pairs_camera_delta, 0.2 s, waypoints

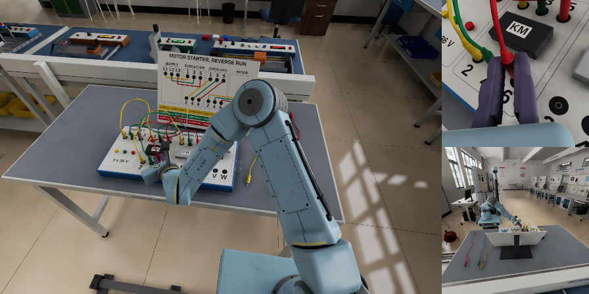R -214 39 744, -50 -44 74, 85 -40 34, 10. Base. Head 8 50. Camera 1479, 0 -64 -77

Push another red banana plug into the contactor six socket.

position x=+0 y=+6 z=+7 rotation rx=-0.5 ry=+0.0 rz=+0.0 grip=-10 | base forward=+0 left=+1 turn_left=+0.0
